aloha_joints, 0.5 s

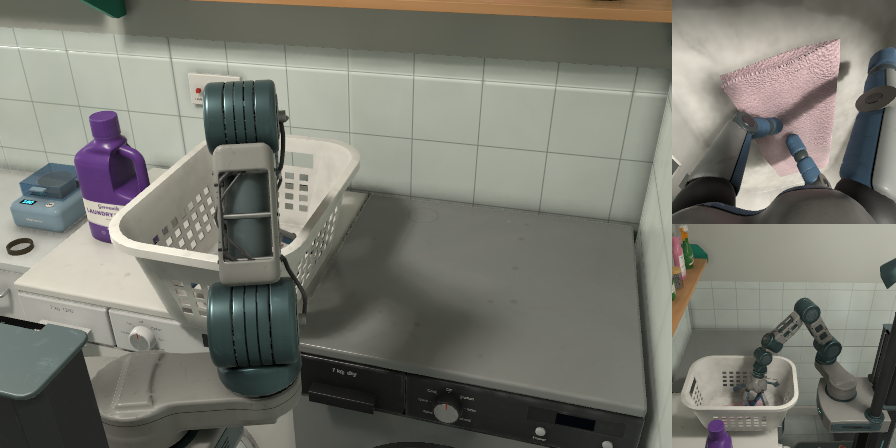R joints 69 -90 23 115 -7 24 -18, 505 40 31, 23 21 -95, 68 66 31, 13, tips 0 -15 157, 124 0 138, 0 17 158, -123 0 138. Torso joints 579. Camera -529 -492 811, 81 28 -51, 31 -95 -3
[1.197, -1.573, 0.401, 2.012, -0.127, 0.427, -0.320, 0.08, 0.000, -0.015, 0.157, 0.124, 0.000, 0.138, 0.000, 0.017, 0.158, -0.123, 0.000, 0.138, 0.579]

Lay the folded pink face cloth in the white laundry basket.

[1.176, -1.567, 0.371, 2.000, -0.111, 0.493, -0.309, 0.30, 0.000, -0.043, 0.158, 0.124, 0.000, 0.138, 0.000, 0.034, 0.158, -0.124, 0.000, 0.138, 0.579]
